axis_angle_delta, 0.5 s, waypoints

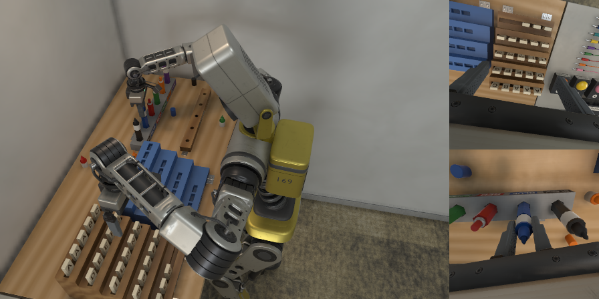R 545 -242 120, 0 0 -100, -24 97 0, 25. L 290 342 361, 0 0 -100, 0 100 0, 110. Base. Camera -73 776 1159, 17 -65 -74, -97 -26 0

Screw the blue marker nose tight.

right position: 0.0 0.0 -0.2; rotation: 0.01 0.00 -1.00 17.9; gripper: 1.7
left position: 0.0 0.0 0.0
base: 0.0 0.0 0.0
